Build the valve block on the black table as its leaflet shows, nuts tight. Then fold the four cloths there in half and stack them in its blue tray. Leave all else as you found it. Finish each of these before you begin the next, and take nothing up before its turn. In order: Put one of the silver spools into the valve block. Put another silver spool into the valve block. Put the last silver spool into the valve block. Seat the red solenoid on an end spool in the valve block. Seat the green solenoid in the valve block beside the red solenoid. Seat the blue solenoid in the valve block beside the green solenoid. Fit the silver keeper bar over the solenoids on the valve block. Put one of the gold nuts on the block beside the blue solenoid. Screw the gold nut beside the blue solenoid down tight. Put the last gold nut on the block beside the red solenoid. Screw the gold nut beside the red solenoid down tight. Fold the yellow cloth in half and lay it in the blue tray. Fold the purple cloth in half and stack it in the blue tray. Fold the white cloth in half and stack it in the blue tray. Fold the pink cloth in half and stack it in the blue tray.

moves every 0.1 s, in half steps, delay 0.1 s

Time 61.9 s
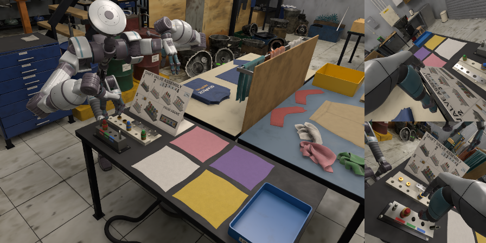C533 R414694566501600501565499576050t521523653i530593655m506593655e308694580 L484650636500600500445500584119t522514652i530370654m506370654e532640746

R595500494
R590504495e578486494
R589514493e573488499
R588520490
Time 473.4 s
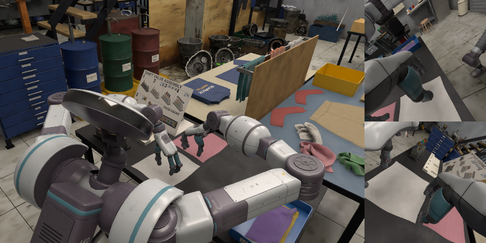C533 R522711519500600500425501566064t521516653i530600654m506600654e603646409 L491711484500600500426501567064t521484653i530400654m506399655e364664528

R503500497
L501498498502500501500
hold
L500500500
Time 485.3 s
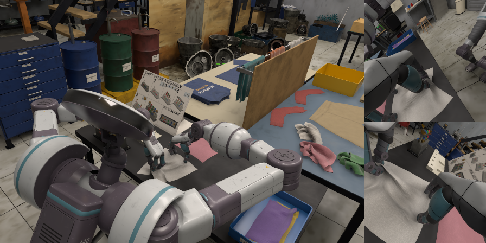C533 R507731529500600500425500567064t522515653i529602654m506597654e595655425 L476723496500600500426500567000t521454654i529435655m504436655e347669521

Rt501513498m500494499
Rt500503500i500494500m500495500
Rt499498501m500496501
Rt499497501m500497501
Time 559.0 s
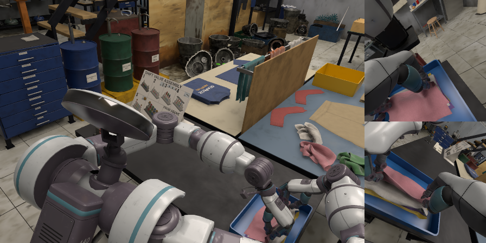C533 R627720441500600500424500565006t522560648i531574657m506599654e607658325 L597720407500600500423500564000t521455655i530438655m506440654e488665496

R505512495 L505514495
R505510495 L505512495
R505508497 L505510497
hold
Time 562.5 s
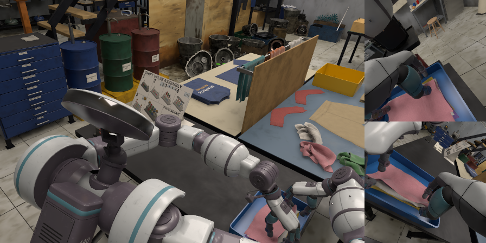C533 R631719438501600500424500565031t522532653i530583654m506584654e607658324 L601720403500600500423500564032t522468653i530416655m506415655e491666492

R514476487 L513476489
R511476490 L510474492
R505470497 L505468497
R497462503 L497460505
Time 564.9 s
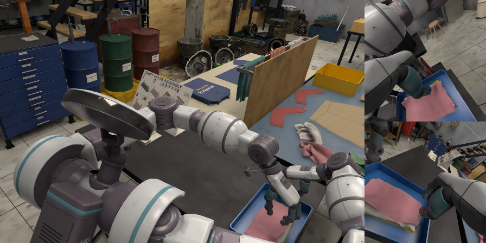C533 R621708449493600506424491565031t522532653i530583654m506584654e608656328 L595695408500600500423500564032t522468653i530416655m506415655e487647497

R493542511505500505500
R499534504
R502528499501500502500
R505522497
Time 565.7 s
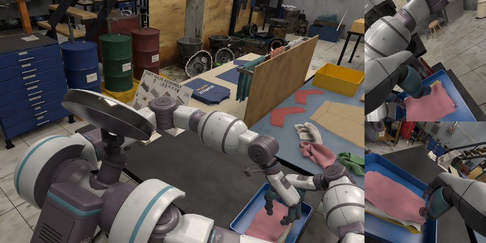C533 R621720450489599509425486564031t522532653i530583654m506584654e608659329 L595695408500600500423500564032t522468653i530416655m506415655e487647497

R513512489
R513512491
R511512490
R510510492
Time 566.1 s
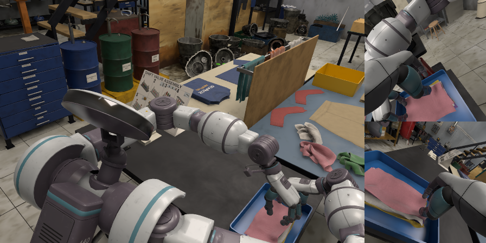C533 R624722448489599509425486564031t522532653i530583654m506584654e608659329 L595695408500600500423500564032t522468653i530416655m506415655e487647497

R510510492
R508510494
R506510493
R505508495
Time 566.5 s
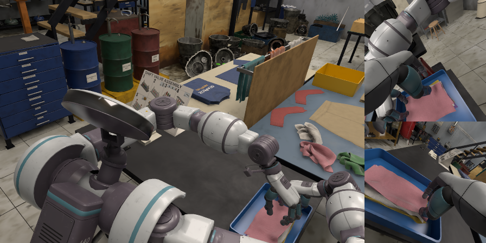C533 R626724446489599509425486564031t522532653i530583654m506584654e608660329 L595695408500600500423500564032t522468653i530416655m506415655e487647497

R505506497
R502504499
hold
Rt499500500
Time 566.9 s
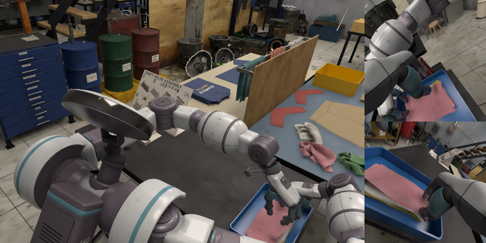C533 R626725446489599509425486564031t522532653i530583654m506584654e608660328 L595695408500600500423500564032t522468653i530416655m506415655e487647497

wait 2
R500496500
R500492500
R498486499
R498480499
R498474499
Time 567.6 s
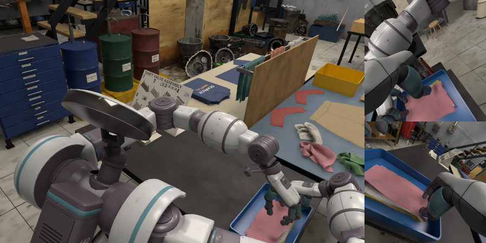C533 R626723446489599509425486564031t521532653i530583654m506584654e608660328 L595695408500600500423500564032t522468653i530416655m506415655e487647497

R500472500
R498470499
R498468499
R496464499499500498500
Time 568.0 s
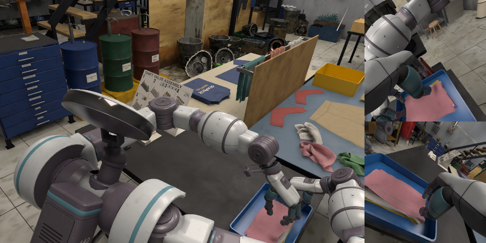C533 R626718445489599509425486564031t521532653i530583654m506584654e608659327 L595695408500600500423500564032t522468653i530416655m506415655e487647497

R496460499497500495500
R492454498495500495500
R491450495493500494500e501484498
R490446497493500494500
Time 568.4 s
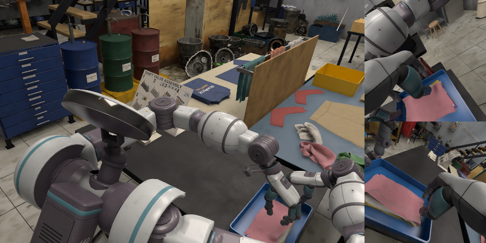C533 R625709445492599507424490565031t521532653i530583654m506584654e607658327 L595695408500600500423500564032t522468653i530416655m506415655e487647497

R490446497496500493500
R488452497495500495500
R493456496493500494500
R494466498493500494500
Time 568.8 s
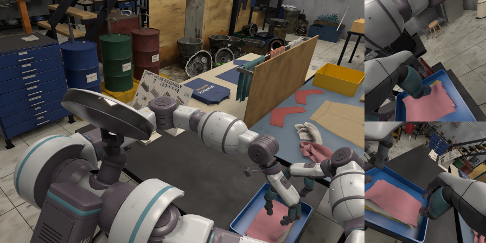C533 R623699444497600503424496565031t521532653i530583654m506584654e607655326 L595695408500600500423500564032t522468653i530416655m506415655e487647497

R494478500495500495500
R496490501
hold
hold
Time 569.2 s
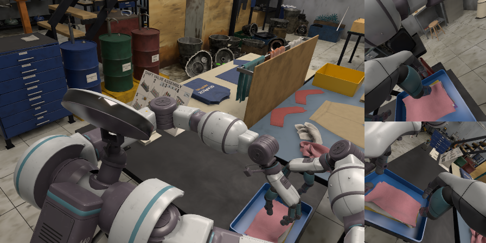C533 R622695444500600500424500565031t521532653i530583654m506584654e608654327 L595695408500600500423500564032t522468653i530416655m506415655e487647497

hold
R498498499t500498500i500502500m500501500 L496496501t500502500i500499500m500499500e495484503
R494492500t500494500i500505500m500505500 L489492501t500505500i500495500m500495500e490470506
R486486498t500491500i500509500m500508500 L479486503t500508500i500492500m500492500e483454510
R480480499t500490500i500510500m500510500 L470482502t500510500i500490500m500490500e480462513
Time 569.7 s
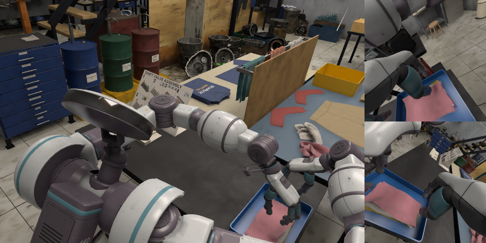C533 R622694444500600500424500565035t521530653i530586654m506586654e608654327 L594694408500600500423500564036t522470653i530414655m506414655e486644497

R475476500t500489500i500511500m500511500 L462474504t500511500i500489500m500489500e474472520
R471474499t500489500i500511500m500511500 L456474503t500512500i500489500m500489500e474478520
R469470498t500488500i500511500m500511500 L453468506t500512500i500489500m500489500
R468468497t501489500i500511500m500511500 L449466505t500512500i500489500m500489500
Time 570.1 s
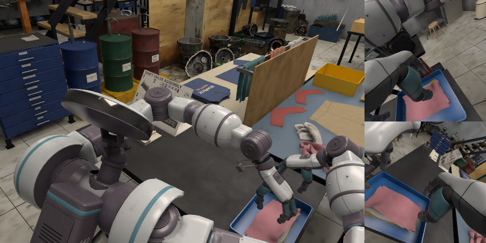C533 R617690444500600501424500565061t521517653i530599655m506599654e607653326 L587690409500600500423500564062t521483653i530401655m506400655e481637501

R467466499t501489500i500511500m500511500e501498498 L449466505t500511500i500489500m500489500e463466521
R467466499t500489500i500511500m500511500e500494500 L449466505t500511500i500489500m500489500e461440514
R467468499t500489500i500511500m500511500 L451466505t500511500i500489500m500489500e459440514
R469468498t500488500i500510500m500511500 L453468504t500511500i500490500m500489500e465460513
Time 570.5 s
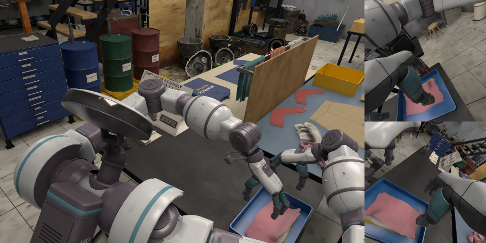C533 R611683444500600500424500565089t521503653i530613655m506613655e607652325 L577683410501600500423501564090t521497653i530386655m506386655e473630505

R473474499t500489499i500510500m500511500 L460474502t500511499i500491500m500489500e472478513
R479478501t500491498m500510500 L468478504t500509498i500494499m500490499
R485486500i500505499 L477486502i500495499m500494500
R492490500 L485490502
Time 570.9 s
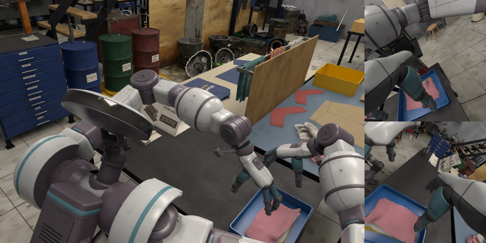C533 R605678443500600501424500565117t521489653i530627654m506627655e607652324 L569677410501600500423500564118t521511653i530374655m506372655e467623508

R494496498
L498498499
R500500500
L500500500
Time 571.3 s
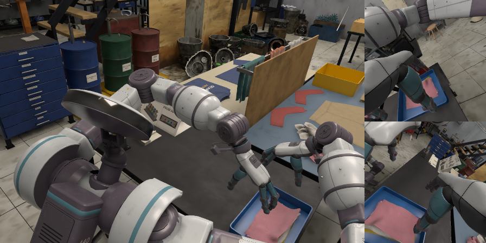C533 R604676443500600501424500565119t521487652i530629654m506630655e607652324 L567676411500600500423500564119t521514651i530371654m506370655e465622509

hold
hold
hold
hold
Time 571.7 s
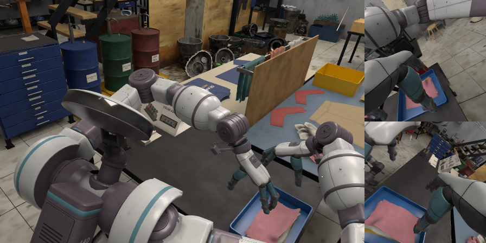C533 R604676443500600501424500565119t521487652i530629654m506630655e607651324 L566676411500600500423500564119t521514651i530371654m506370655e465622509

hold
hold
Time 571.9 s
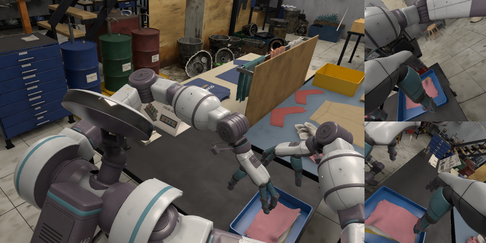C533 R604676443500600501424500565119t521487652i530629654m506630655e607651324 L566676411500600500423500564119t521514651i530371654m506370655e465622509

hold
hold
hold
hold
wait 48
done
